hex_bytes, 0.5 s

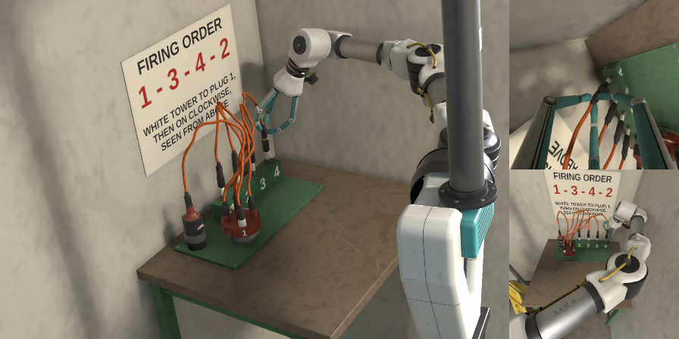R -93 952 1963, -50 84 21, 0 24 -97, 12, tips 0 -10 199, 12 7 199, -11 6 199. Base. Camera 1125, -6 48 87, 99 13 0

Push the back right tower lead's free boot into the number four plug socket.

86D8418A0800800800FFF800800800800800800800800800800800800
